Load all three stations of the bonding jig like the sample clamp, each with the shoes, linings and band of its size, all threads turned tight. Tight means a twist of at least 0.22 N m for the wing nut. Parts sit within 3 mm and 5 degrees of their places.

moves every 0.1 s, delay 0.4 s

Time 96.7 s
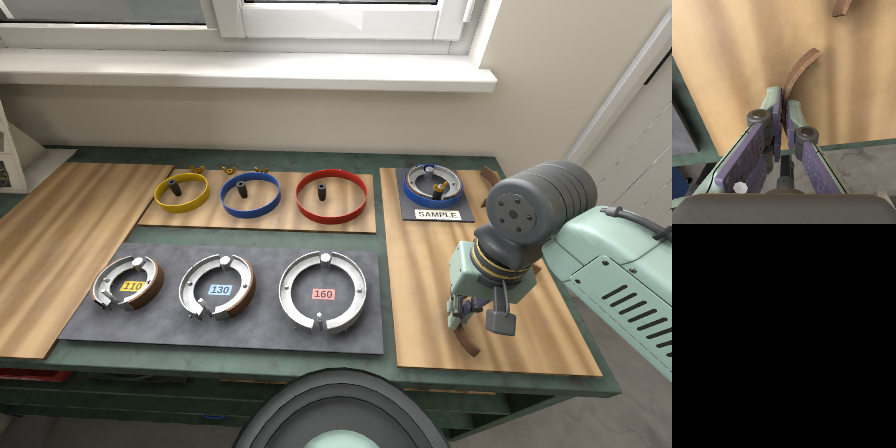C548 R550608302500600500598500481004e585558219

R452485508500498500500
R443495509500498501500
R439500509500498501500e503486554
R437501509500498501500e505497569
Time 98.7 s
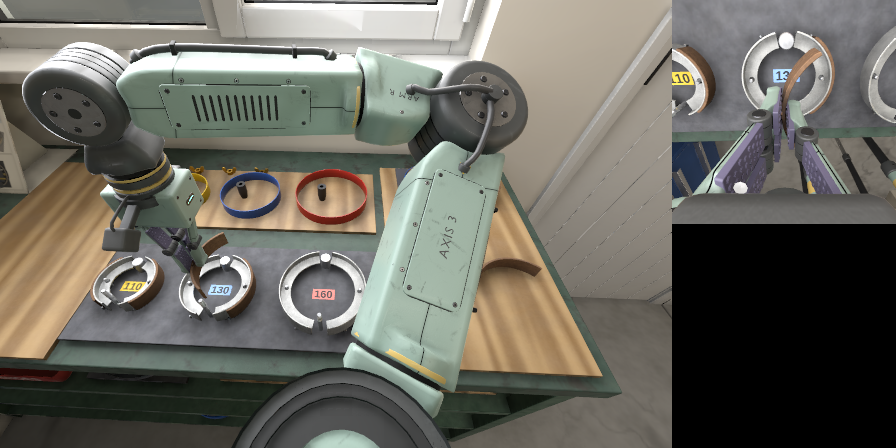C548 R440590316501600500600499493004e529541327

R499532502
R501529501
R501517500
hold
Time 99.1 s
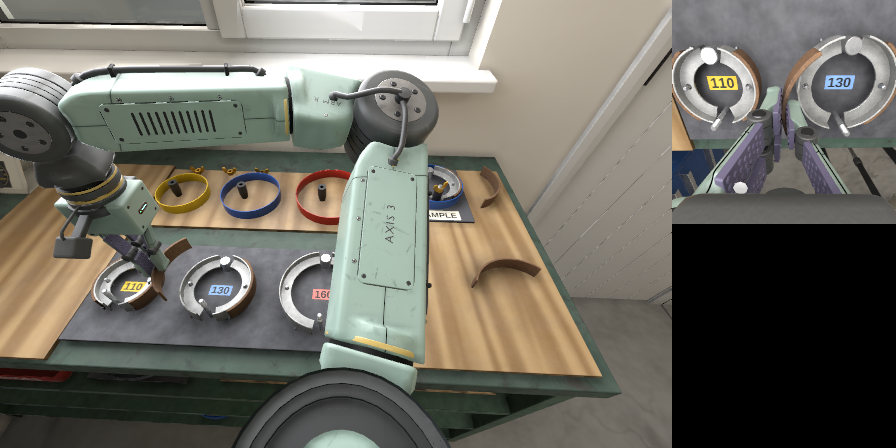C548 R428600318501600500600499495004e516547332

hold
hold
hold
R500502501
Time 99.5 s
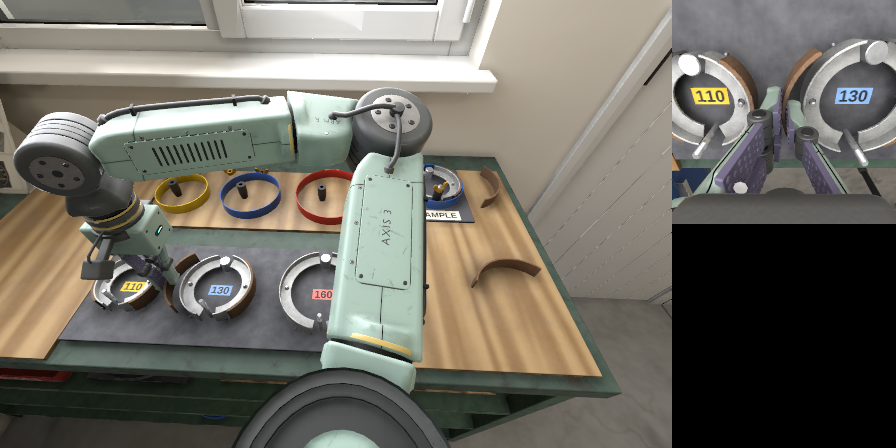C548 R428607318500600500600500495004e517551334

R500504501
R500505501
R500504500
R500504500
R500504500
R500505500
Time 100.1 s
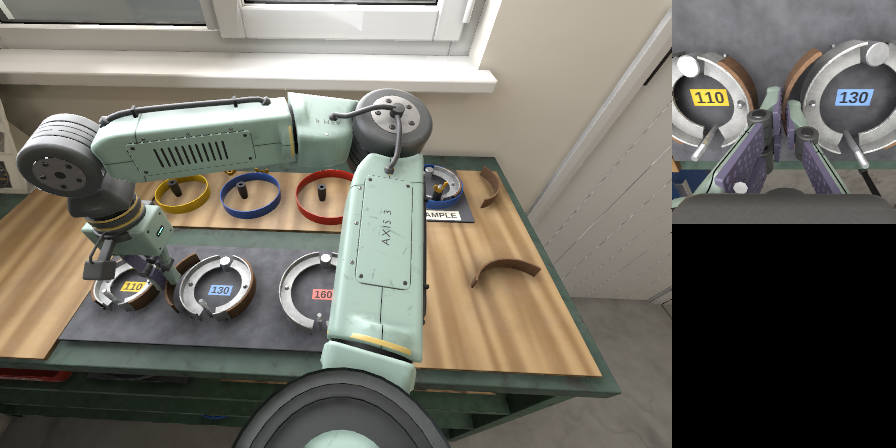C548 R428608318500600500600500495004e517552334

R500504500
R500502500
R500501500
hold
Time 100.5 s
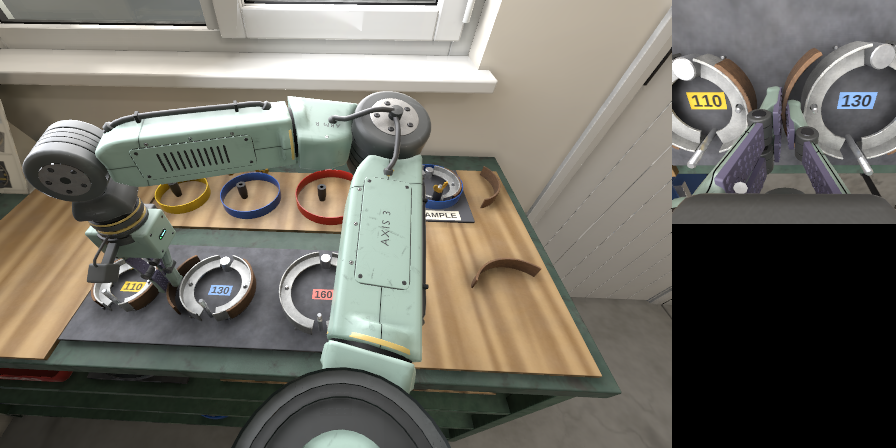C548 R428610318500600500600500495004e517553334

hold
R500501500500500500510
R500501500500500500504
R500497500500500500533e500494498
R500488500
R504485500
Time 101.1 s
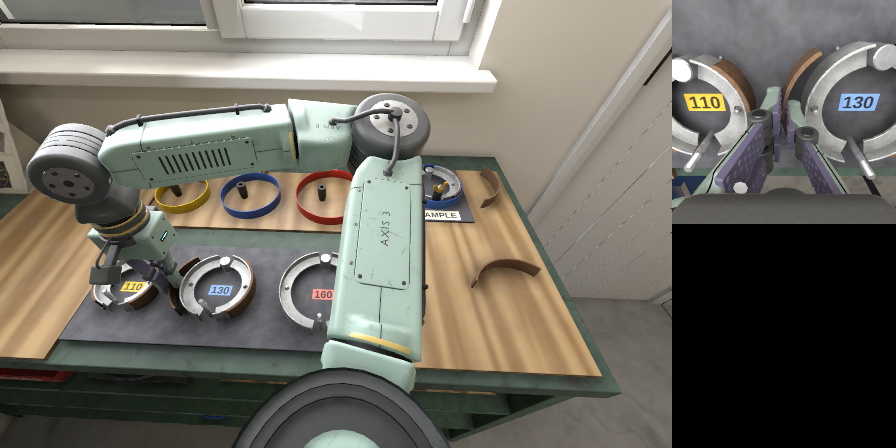C548 R428611318500600500600500495004e517553334

R512489499
R515495499500501499519
R511497499
hold
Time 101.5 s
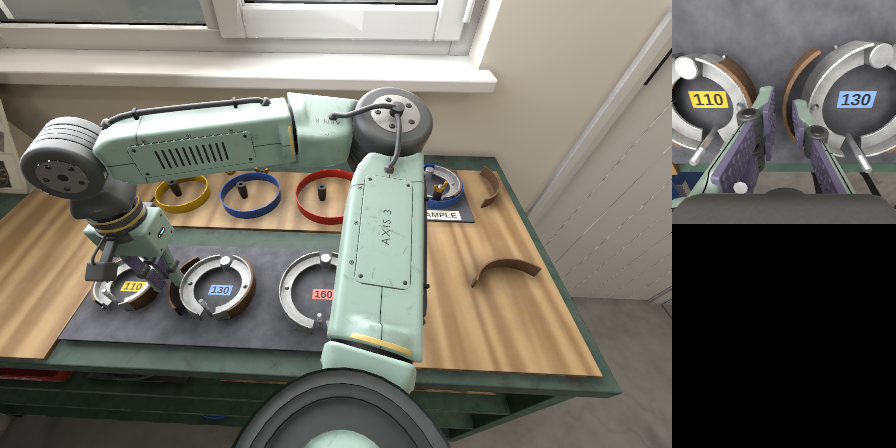C548 R428607318499600500600501495023e518551333

hold
R500505500
R500512500
R503513500
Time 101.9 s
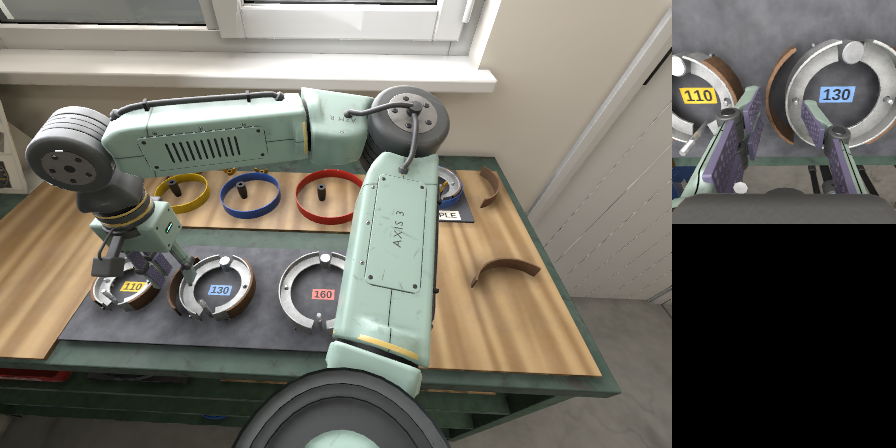C548 R432606318500600500600500494043e521550332

R508507500
R511502500
R512500499
R509500500
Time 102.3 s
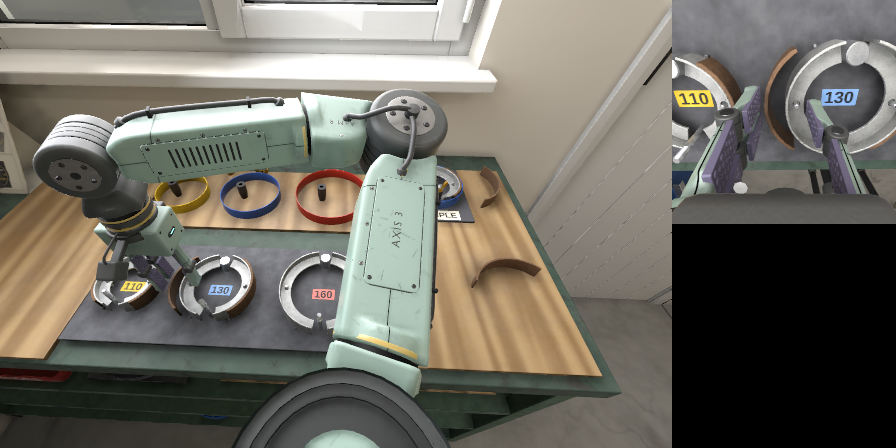C548 R433609318500600500600500494043e521551333

hold
R500497500
R497492500
R497488500
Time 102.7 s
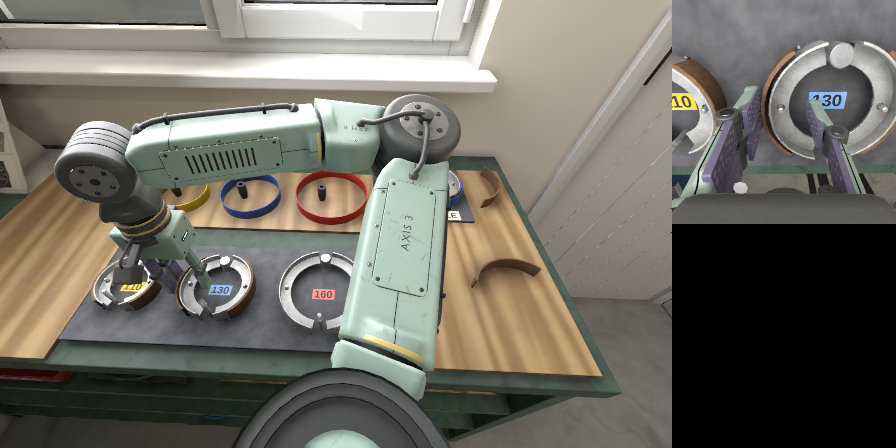C548 R437610318500600500600500494043e526553332

R498487500
R499490500
R500495500
hold
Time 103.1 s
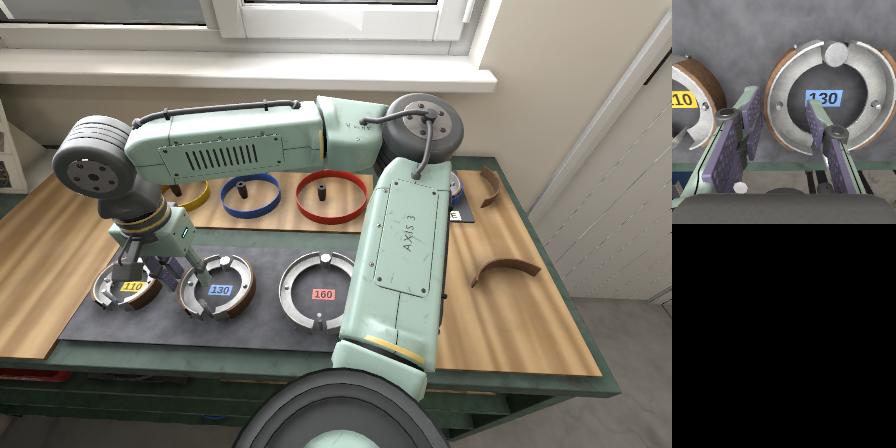C548 R437607318500600500600500494043e526552332

hold
R504488502e506492496
R511476505500500500479
R528477511500501500500
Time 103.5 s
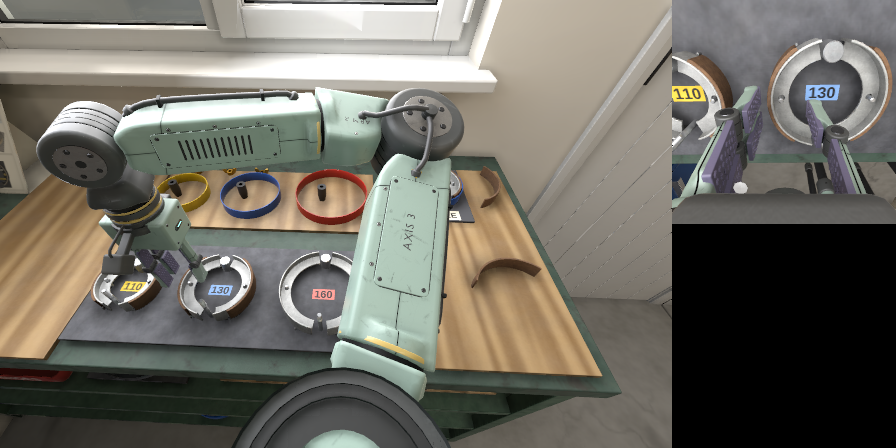C548 R437604318500600500600500494043e525551331

R545486518500502500500
R555495523500502500500
R559499524500503500500e555514474
R560500524500503500500e553507467
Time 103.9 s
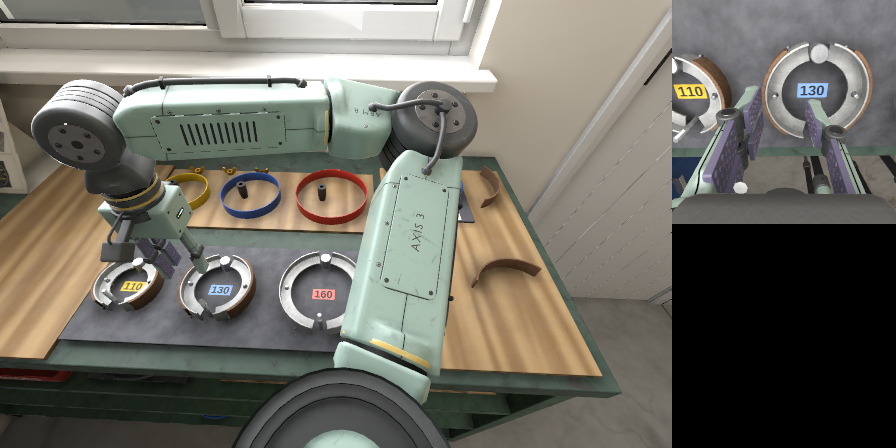C548 R442597320500600500600500493035e532548329

R561500525500503499500e550498461
R560500525500503499500e543501462
R560500525500503499500e538498460
R560500524e533496459
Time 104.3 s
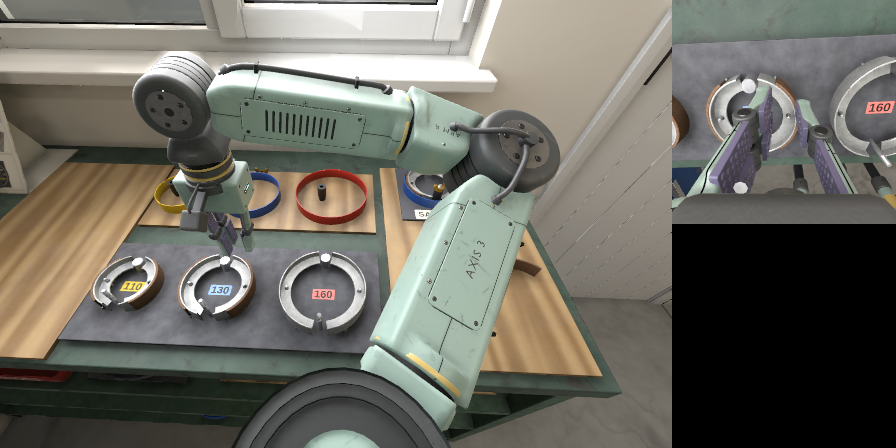C548 R466596330499600500599501489022e554553317

R559500524500502499500e527500464
R559501524500503499500e522500467
R560501525500503500500e517494468
R559500525500503500500e514496472
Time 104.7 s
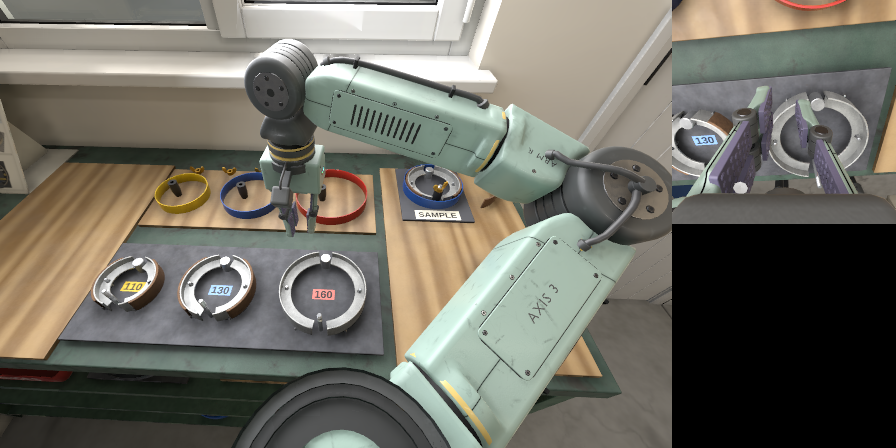C548 R489596339499600500599501486022e568553304

R560499525501503499500e511503480
R558500524501503499500e509507486
R559500524500503499500e506505490
R559500525500503499500e504505494
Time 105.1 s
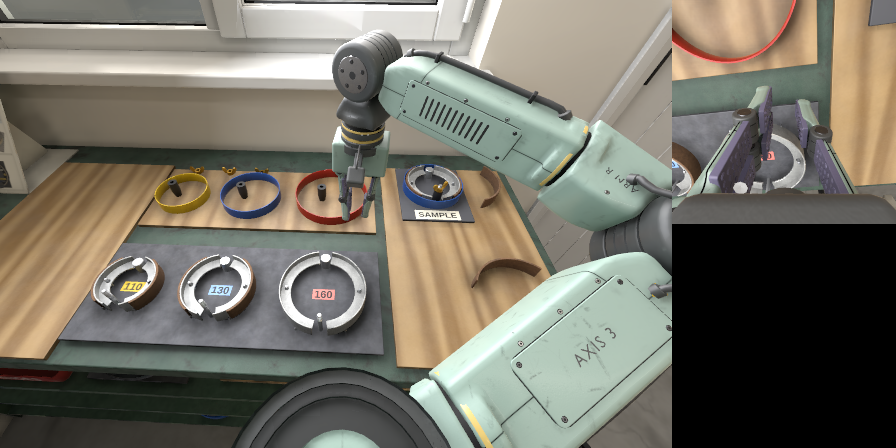C548 R517596351499600500598501482022e579552287

R559501525500503499500e502505498
R559501525501503499500e500504503
R559500525501502499500e498503506
R559500526501502499500e496502511
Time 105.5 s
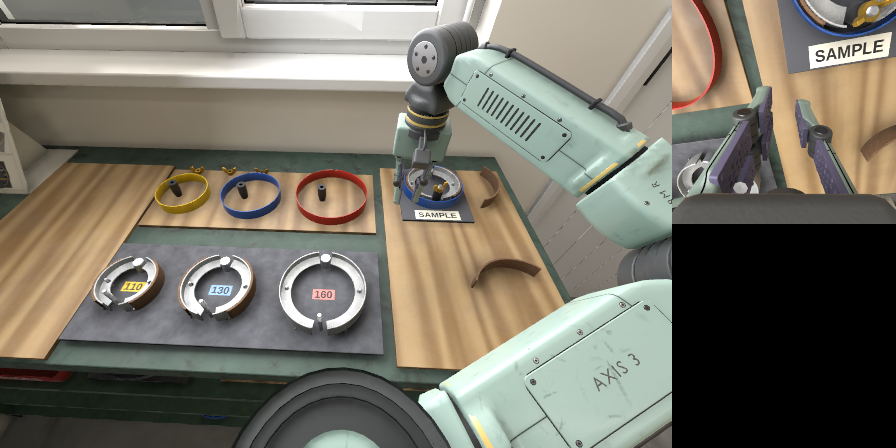C548 R543596361499600499597501477022e582555282

R557500525500503499500e493501516
R559501526500503499500e489499521
R556502525501503499500
R550508522
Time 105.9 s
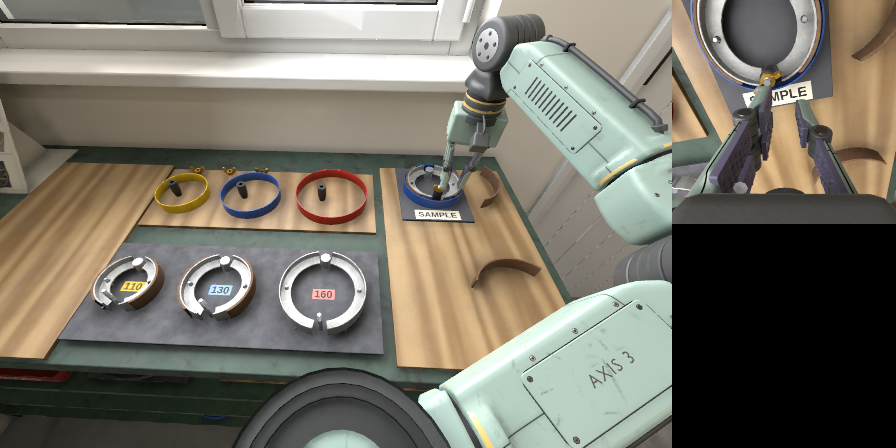C548 R568596371499600500597501474022e582556284

R537516517501502499500
R521523511
R508525506
R500517504
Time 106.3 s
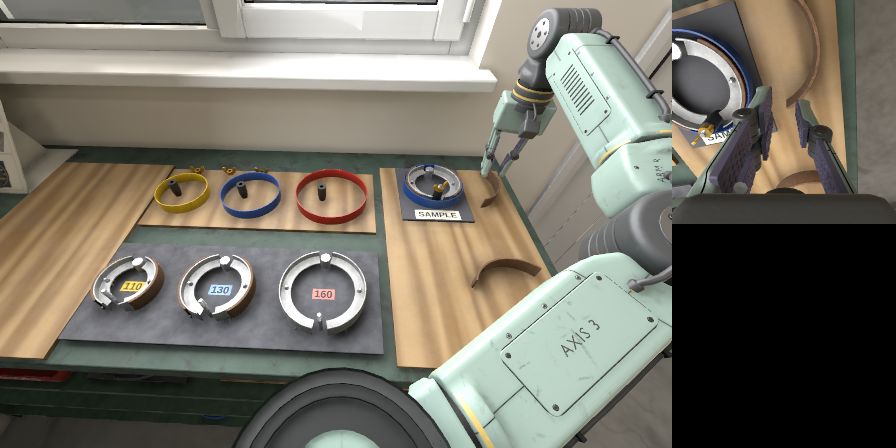C548 R592597380499600500595501470022e577557294

R499507502
hold
hold
R500506502
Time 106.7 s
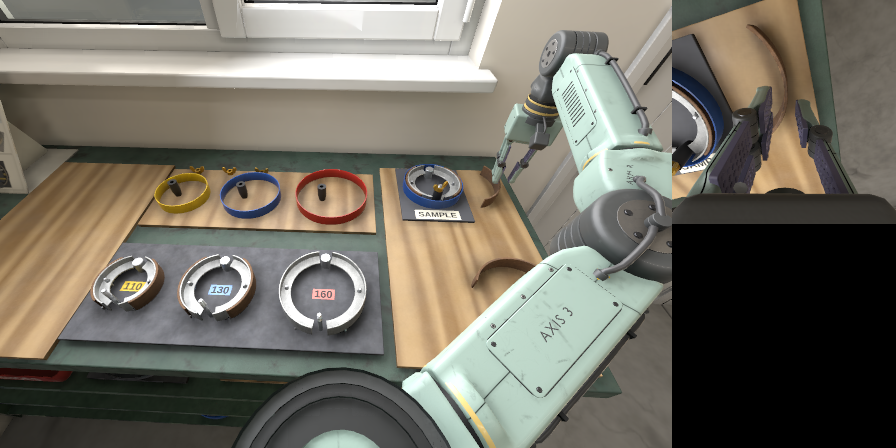C548 R598606383499600500595501469022e576562297

R501512503
R501514502e501504501
R501512501500500500478e501502500
R500507500
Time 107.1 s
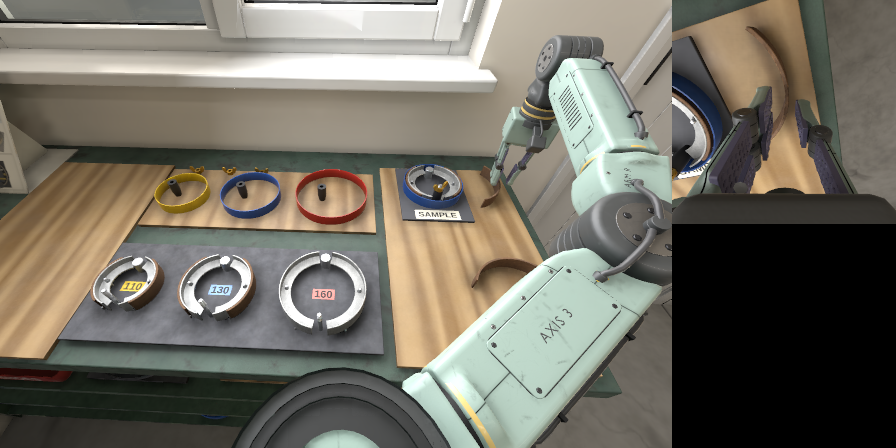C548 R598607383500600500595500469022e576563297

R500503500
hold
hold
hold
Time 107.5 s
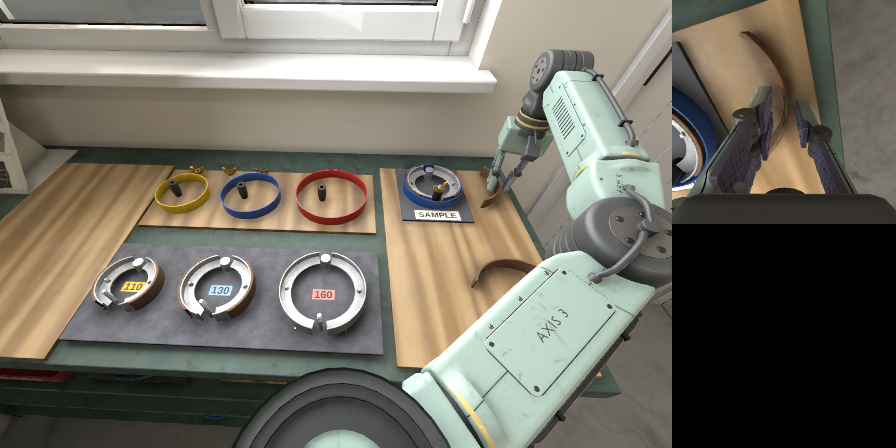C548 R599612384500600500595500469018e576564297

hold
hold
R500498500
R500490500
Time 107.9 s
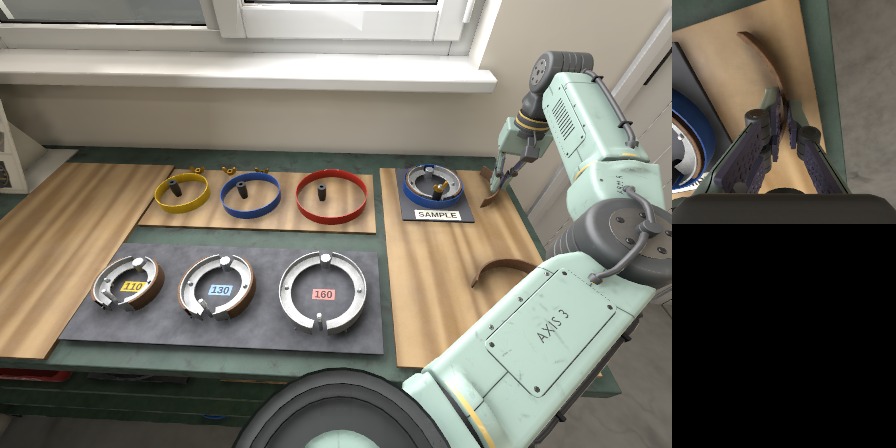C548 R599612384500600500595500469006e576564297

R500478500
R498462499
R494452495
R483460485500498499500e505479485
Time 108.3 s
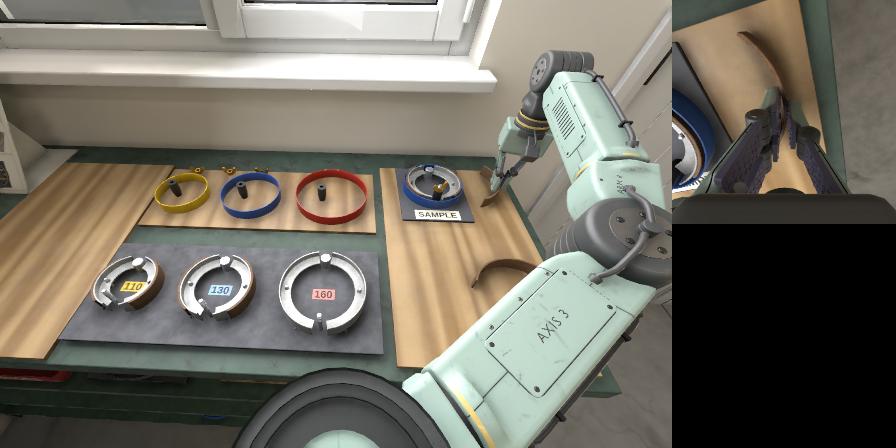C548 R599610384500600500595500469006e576564297

R471474473499497500500e515485468
R460488463499496500500e521492458
R455496459500496501500e520493454
R452500456499495501500e515488455
